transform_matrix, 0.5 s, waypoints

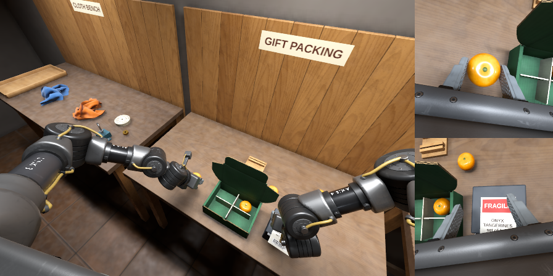R 462 -181 134, 61 -6 -79, -14 -99 -4, 76. L 553 189 118, 54 -18 -82, -31 -95 0, 54. Base. Head 15 45. Camera 129 23 820, 68 18 -71, 26 -97 0
right matrix: 0.777 -0.142 0.613 0.462 -0.134 -0.989 -0.059 -0.181 0.615 -0.036 -0.787 0.134; gripper: 0.076
left matrix: 0.781 -0.310 0.542 0.553 -0.256 -0.951 -0.176 0.189 0.570 -0.001 -0.822 0.118; gripper: 0.054
base: 0.000 0.000 0.000
head: 0.260 0.786

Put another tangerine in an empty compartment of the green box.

right matrix: 0.671 -0.030 0.741 0.561 -0.042 -0.999 -0.003 -0.300 0.740 -0.029 -0.672 0.114
left matrix: 0.786 -0.293 0.544 0.544 -0.241 -0.956 -0.167 0.050 0.569 0.000 -0.822 0.100; gripper: 0.049
head: 0.260 0.788
